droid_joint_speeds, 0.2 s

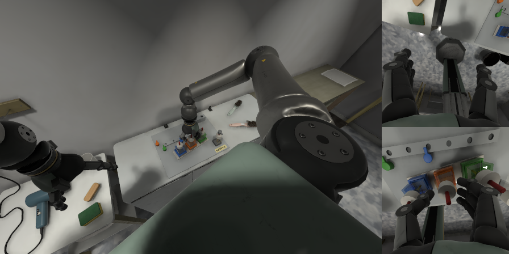R joints 88 53 -120 106 -61 -11 -115, 449 -320 121, -1 -4 -100, -25 -97 4, 46, tips 0 -32 145, 23 31 147, 0 31 147, -23 31 146. L joints 121 33 -108 131 -73 20 -83, 392 124 382, 0 0 -100, 0 -100 0, 126, tips 0 76 145, 23 -74 147, 0 -74 147, -23 -74 147. Torso joints 889. Base. Head -39 53. Camera 113 -48 807, 46 -38 -80, -63 -78 0

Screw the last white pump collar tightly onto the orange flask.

[0.14, 0.02, -0.20, 0.09, 0.14, -0.02, -2.09, 0.72, 0.000, 0.030, 0.000, 0.000, -0.033, 0.000, 0.000, -0.033, 0.000, 0.000, -0.029, 0.000, 0.01, 0.00, 0.01, 0.00, 0.00, 0.01, 0.00, 0.00, 0.000, 0.000, 0.000, 0.000, 0.000, 0.000, 0.000, 0.000, 0.000, 0.000, 0.000, 0.000, -0.004, 0.000, 0.000, 0.00, 0.00, 0.00]
